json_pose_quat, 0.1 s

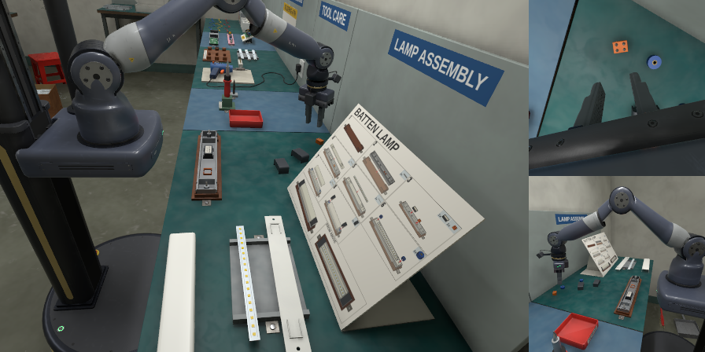R 680 170 94, 12 4 -99, 67 -74 5, 36. Base. Camera 348 -779 527, 15 81 -57, 99 -12 9
{"arm": {"position": [0.680, 0.170, 0.094], "rotation": [0.005, 0.930, 0.362, 0.062], "gripper": 0.036}, "base": [0.000, 0.000, 0.000]}

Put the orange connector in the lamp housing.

{"arm": {"position": [0.715, 0.179, 0.079], "rotation": [0.008, 0.916, 0.394, 0.074]}}
